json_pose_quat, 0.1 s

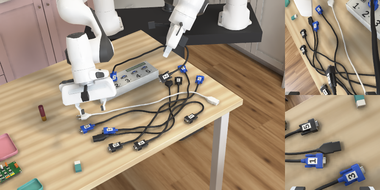R 929 -323 895, 47 15 -87, 11 -99 -11, 66. L 773 -38 1036, 33 -47 -82, -92 2 -39, 80. Camera 2045 -56 1852, -78 -5 -63, -2 100 -6
{"right": {"position": [0.929, -0.323, 0.895], "rotation": [0.066, -0.966, -0.039, -0.248], "gripper": 0.066}, "left": {"position": [0.773, -0.038, 1.036], "rotation": [0.033, 0.632, -0.714, 0.301], "gripper": 0.080}}

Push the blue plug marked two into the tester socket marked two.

{"right": {"position": [0.935, -0.338, 0.879], "rotation": [0.028, -0.968, -0.001, -0.251]}, "left": {"position": [0.774, -0.036, 1.037], "rotation": [0.034, 0.630, -0.715, 0.300]}}
